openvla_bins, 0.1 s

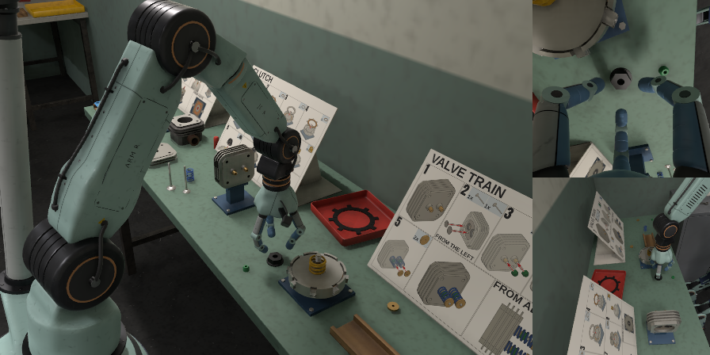R 21 145 1166, -1 87 50, -96 -15 25, 50, tips 0 -33 147, 29 17 146, -29 17 146. Base. Camera 769, 1 -87 -50

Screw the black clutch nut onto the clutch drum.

128 130 129 128 128 128 88 128 129 128 128 128 128 128 128 128 128 128 128
